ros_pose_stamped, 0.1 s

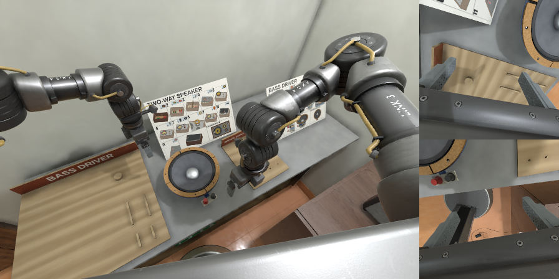R 349 -166 201, 0 0 -100, 42 -91 0, 110. L 571 186 202, 0 0 -100, -91 -42 0, 110. Base. Camera 124 -11 764, 61 -9 -79, -15 -99 0
right_pose: {position: {x: 0.3486, y: -0.1658, z: 0.2012}, orientation: {x: -0.977, y: -0.215, z: -0.001, w: 0.000}}
right_gripper: {position: 0.1098}
left_pose: {position: {x: 0.5713, y: 0.1859, z: 0.2018}, orientation: {x: -0.844, y: 0.537, z: 0.001, w: 0.001}}
left_gripper: {position: 0.1096}
base: {forward: 0.0000, left: 0.0000, turn_left: 0.000}

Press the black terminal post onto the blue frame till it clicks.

finished: true
